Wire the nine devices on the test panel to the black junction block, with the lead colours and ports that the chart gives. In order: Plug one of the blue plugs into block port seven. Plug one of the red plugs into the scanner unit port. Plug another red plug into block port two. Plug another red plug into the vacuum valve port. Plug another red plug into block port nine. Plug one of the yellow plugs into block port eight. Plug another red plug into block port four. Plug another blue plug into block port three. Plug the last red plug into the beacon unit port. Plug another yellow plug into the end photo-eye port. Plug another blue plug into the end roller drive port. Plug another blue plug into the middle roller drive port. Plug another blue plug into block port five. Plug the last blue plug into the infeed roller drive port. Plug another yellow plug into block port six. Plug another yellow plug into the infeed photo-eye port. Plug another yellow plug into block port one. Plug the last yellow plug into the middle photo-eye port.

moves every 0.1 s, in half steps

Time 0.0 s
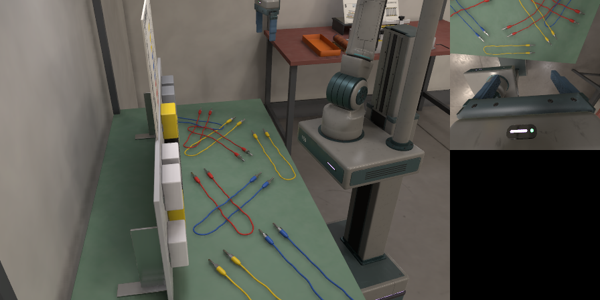C531 R537598606500600500470500596110e624547596

hold
B500500502
B500500507
B499500516
B499500525
B498500533
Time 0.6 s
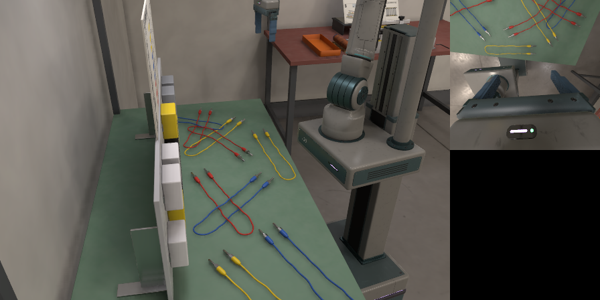C531 R536598603500600500467500594110e623547596

R499500498 B498500539
B498500546
B498500552
B497500558
B497500564
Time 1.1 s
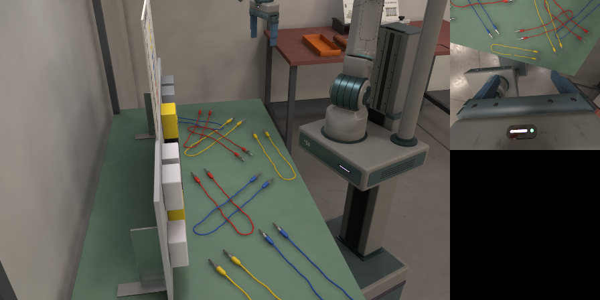C531 R533598589500600500451500587110e620547597

B497500570
B497500574
B496500578
B496500581
R502500499 B496500584
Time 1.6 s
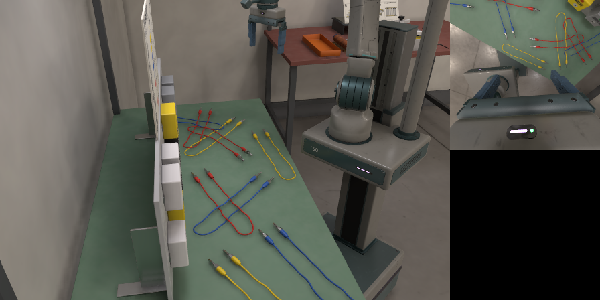C531 R534598566500600500429500571110e616547597

B496500586
B496500588
B496500588
B496500588
B496500586
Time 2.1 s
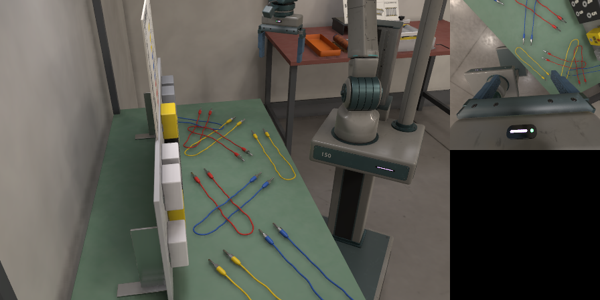C531 R543598540500600500411500545110e611547596

B496500585
B496500582
B496500579
B496500575
B497500570
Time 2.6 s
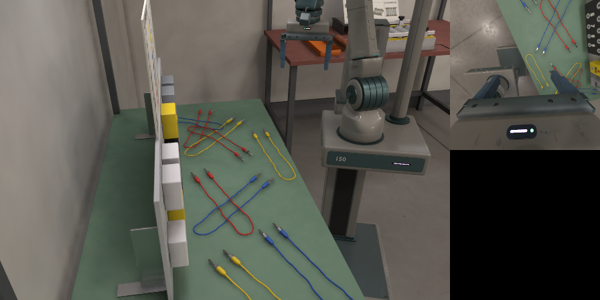C531 R557598520500600500402500518110e606547593

B497500565
B497500559
R498500501 B497500553
B498500546
B498500538
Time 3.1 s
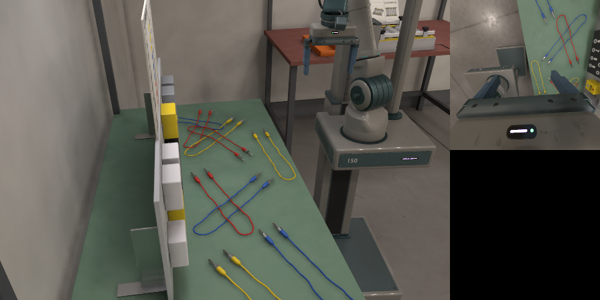C531 R571598509500600500400500497110e604547591

B498500531
B499500523
B499500516
R499500498 B500500508
R498500501
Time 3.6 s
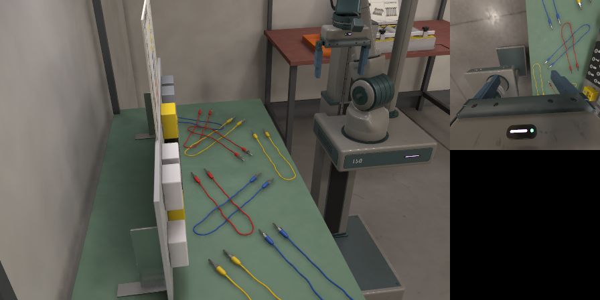C531 R577598506500600500401500489110e603547589

hold
hold
B500500500
R500504500
R500516500e500516500
R500532500e500534500
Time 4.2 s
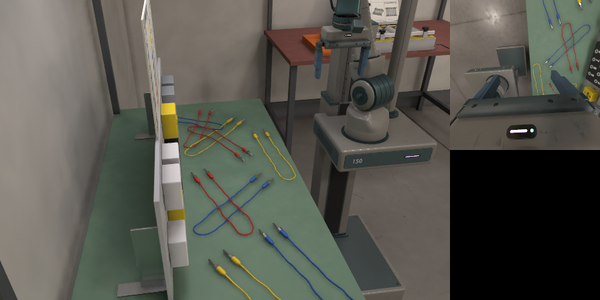C531 R577599506500600500401500489110e603548590

R500544500e500544500
R500554500e500544500
R500552500e500544500
R500544500e500544500
R500542500e500544500
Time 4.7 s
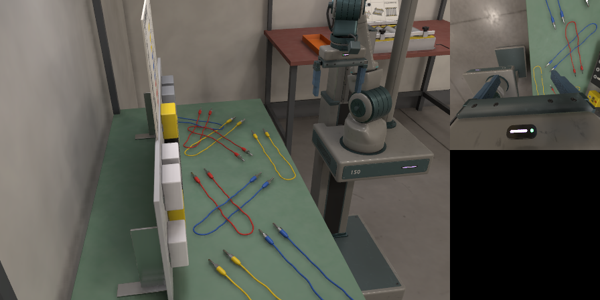C531 R577612506500600500401500489110e603560590

R500542500e500544500
R500542500e500544500
R500544500e500544500
R500538500e500544500
R500524500e500538500
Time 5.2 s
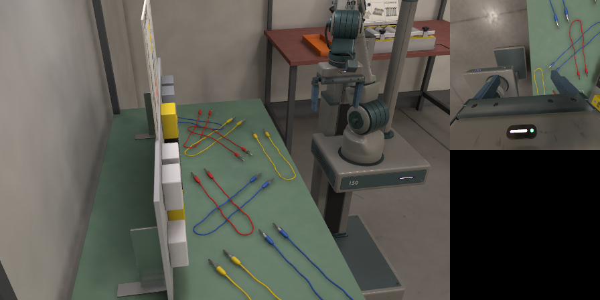C531 R577623506500600500401500489110e603572590

hold
R500502500
hold
hold
hold
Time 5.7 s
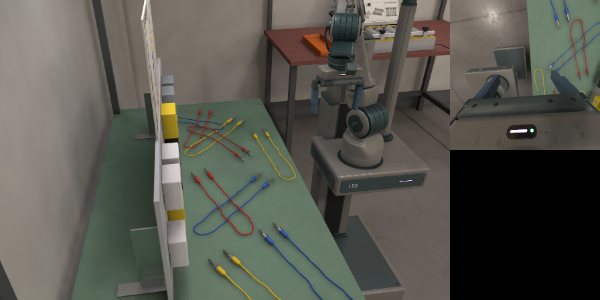C531 R577624506500600500401500489110e603574589

R486516505497516500460
R471532508494534499460
R461542511493552500460
R457546512491564501462
R457548512490570503500
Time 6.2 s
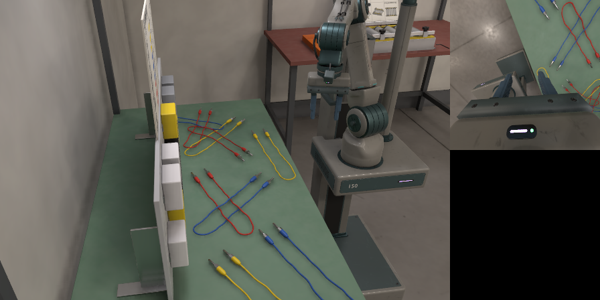C531 R569633508499600495403500523040e607574591

R458546513491570504500
R458542513492572506500e523496498
R459540512490572507500
R457540512491572509500
R459538512494570509500
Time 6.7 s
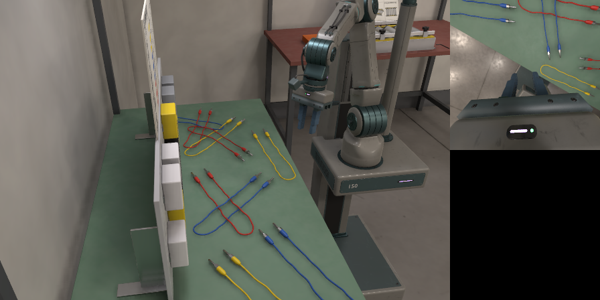C531 R559643511490599491433500574032e614572589

R459538512494570509500
R459538515494572509500
R459536515495572511500
R462536515498572511500
R460536516501572512500
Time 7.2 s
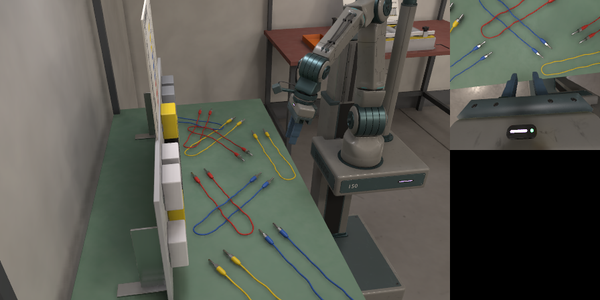C531 R547654516476597499498500600032e619569577

R461536518503572510500
R461536518503570510500
R462536520505570511500
R464536519505572511500
R465536516507572510500
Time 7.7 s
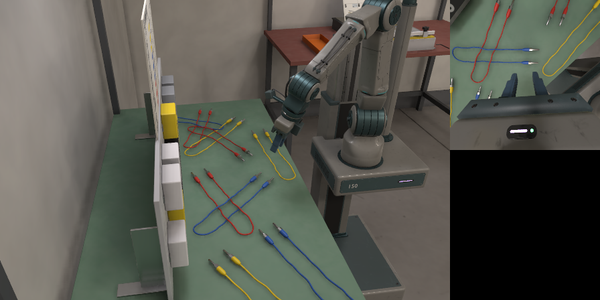C531 R538663520473594518554499584032e617570555

R465536520509572509500e481524385
R467536519510572507500
R468536518510572507500
R467536519511572505500
R468536518511570502500
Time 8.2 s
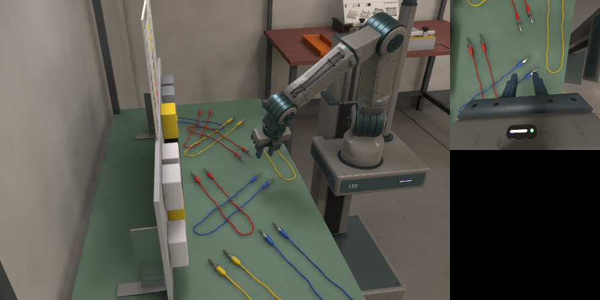C531 R528674526489590542597500526032e609579525

R470536517511570502500
R472538515513570501500
R472538515512572499500
R475540513510570497500
R478540514509566496500
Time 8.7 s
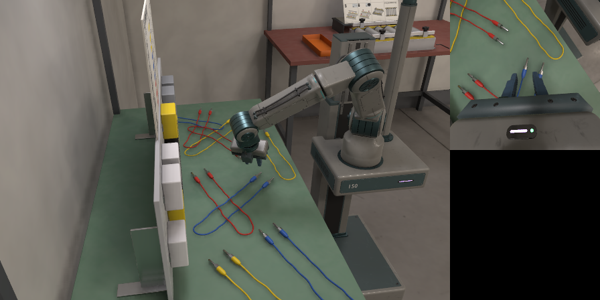C531 R521683529517585549595500468032e590598506

R485538511509554496500
R492530506505538496500
R498516504502520499500
hold
hold
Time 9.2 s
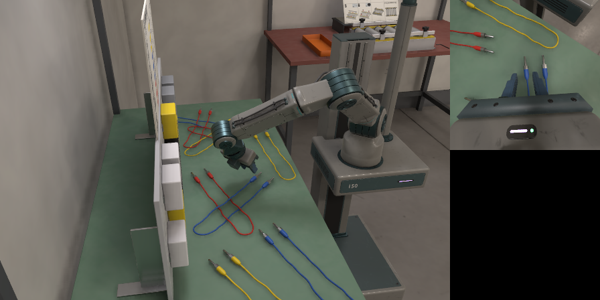C531 R519690531537582544577500436032e579608504

hold
hold
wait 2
R511516509502498499500
R521532519502496499500
R524548522
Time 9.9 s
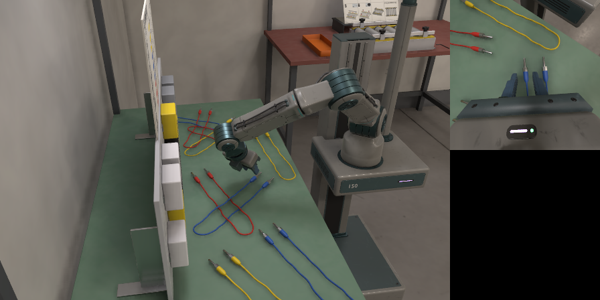C531 R521694533536582545578500437032e580608503

R518554519500498500500
R511546512500498500500
R506532505
R502520503
R500514500
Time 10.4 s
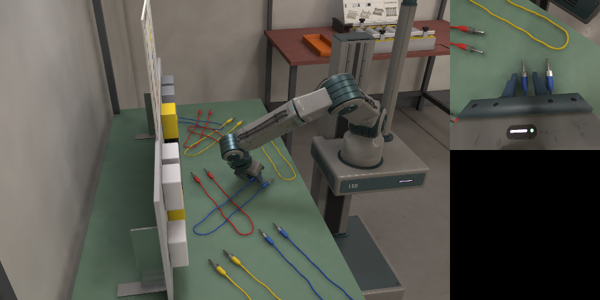C531 R524703536536582546579500438032e579611501

hold
R500510500500500500468
hold
hold
hold
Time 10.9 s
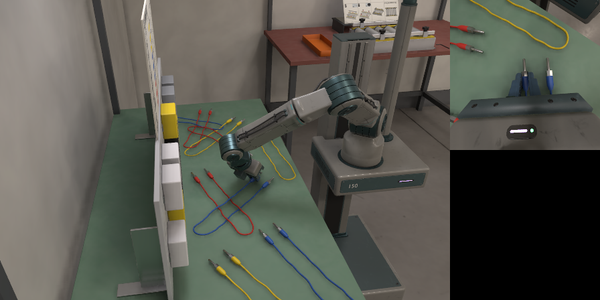C531 R523703536536581546579500438014e579611501

hold
hold
R492496499498484501500
R479482495498466501500
R466468490500448503500e526472506
R452464485500436503500
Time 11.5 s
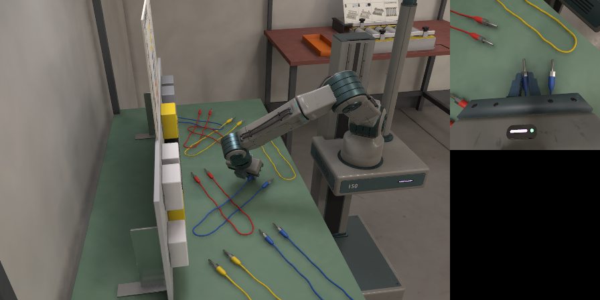C531 R519700535525582552590500457013e582608502

R446468483498428501500
R446472483498426501500
R446474483498428501500
R447478481498428501500
R446482480500428500500
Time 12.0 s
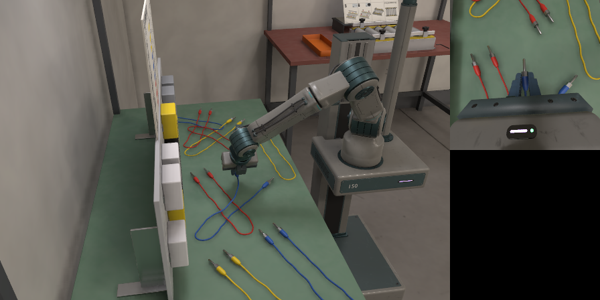C531 R506693531492583556599500515013e589600505

R450482479500428500500
R450482479498428501500
R453484480498428501500
R455486478498428501500
R456488477500428503500
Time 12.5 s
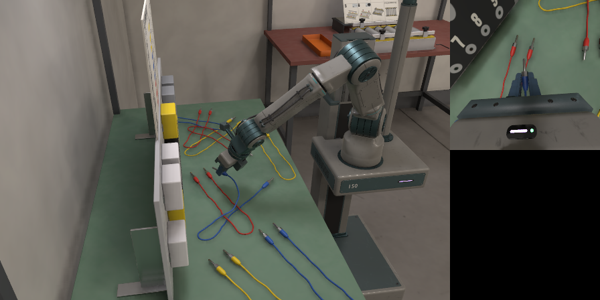C531 R492689525457583536564500577013e591591515

R460488479500428503500
R462492478500428500500
R462494481500428500500
R464496481500432503500
R472500485500444503500
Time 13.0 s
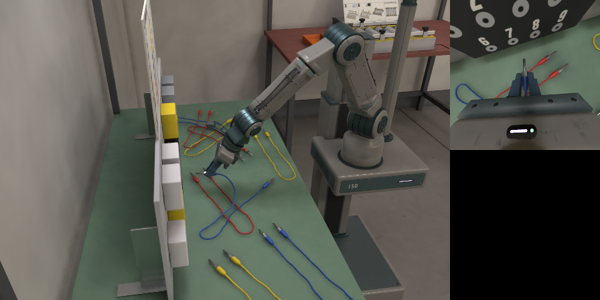C531 R482687521443582506510500599013e584584534

R477502489500460500500
R486502495499478498500
R496502498
hold
hold
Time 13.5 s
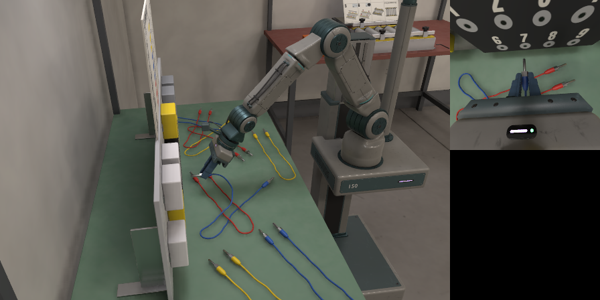C531 R478687519443582491485500599014e578584544

hold
hold
hold
hold
hold
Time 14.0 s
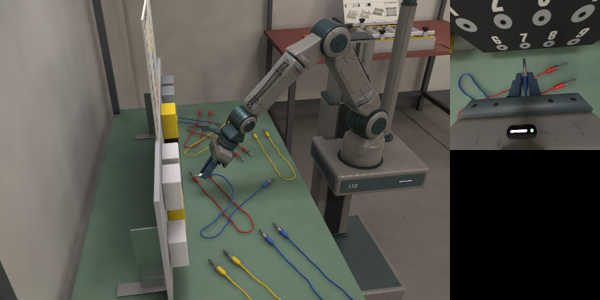C531 R478688519444582491485500599014e578584544

R498498501
R492494503500502500500
R484492504502502499500
R472496503502502499500
R467500499
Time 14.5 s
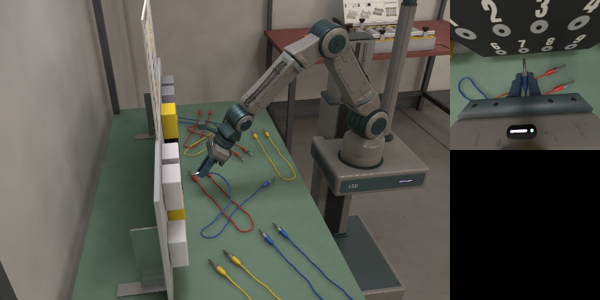C531 R476686520444582493486500599014e576585544

R470500497
R475498496
R475498496
R470500497
R469500498
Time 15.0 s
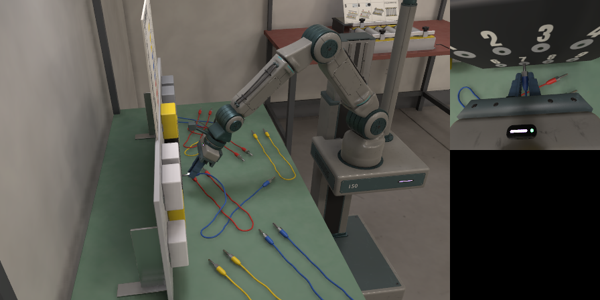C531 R468686519444583493487500599013e572588544

R466500497
R468500496
R465500496
hold
hold
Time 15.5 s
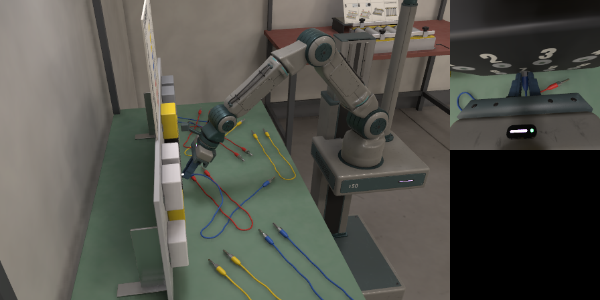C531 R464686518446584493487500599013e568591545

hold
R493500500
R501500502
R503500500
hold
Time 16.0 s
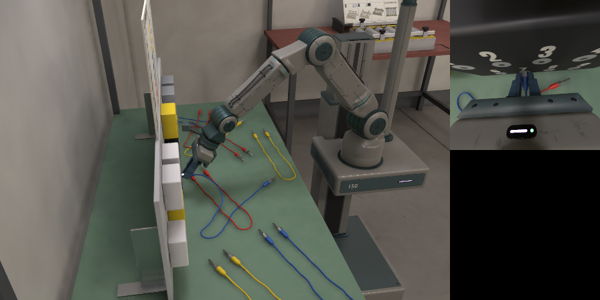C531 R464687518444583492486500599013e569590544

hold
hold
hold
hold
hold
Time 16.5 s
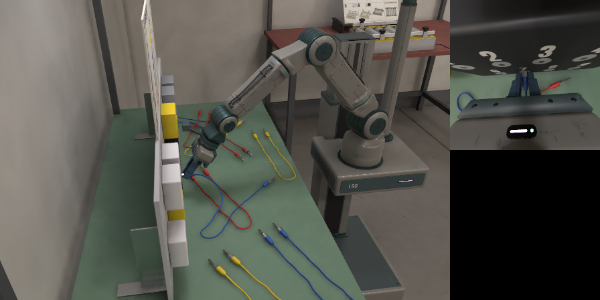C531 R464687518444583492486500599013e569590544

hold
hold
hold
hold
hold
